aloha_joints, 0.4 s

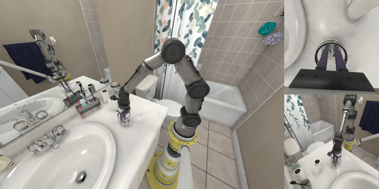R joints -22 8 25 109 -10 28 -147, 378 129 43, 21 -1 -98, -4 -100 0, 19. Camera 45 426 566, 41 -68 -60, -86 -52 0
[-0.380, 0.147, 0.430, 1.895, -0.182, 0.488, -2.569, 0.24]

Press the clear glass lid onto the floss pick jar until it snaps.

[-0.380, 0.092, 0.358, 1.876, -0.144, 0.631, -2.614, 0.24]
